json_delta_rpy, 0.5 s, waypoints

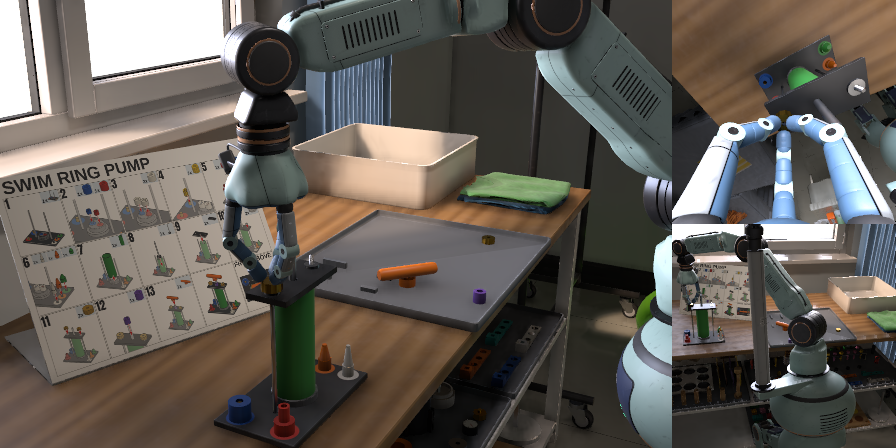R 469 347 209, -1 -3 -100, -91 -41 2, 9, tips 0 -13 147, 11 6 147, -11 6 146. Base. Camera 119 1156 565, 30 -90 -32, -95 -31 0

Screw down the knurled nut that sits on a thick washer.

{"arm": {"position": {"x": 0.7, "y": 0.0, "z": -7.4}, "rotation": {"roll": 0.2, "pitch": -1.5, "yaw": -42.4}, "grip": 0.07, "thumb": {"thumb_x": 0.0, "thumb_y": 0.1, "thumb_z": 0.0}, "index": {"index_x": 0.0, "index_y": -0.1, "index_z": 0.1}, "middle": {"middle_x": -0.1, "middle_y": 0.1, "middle_z": 0.0}}, "base": {"forward": 0.0, "left": -0.1, "turn_left": 0.0}}
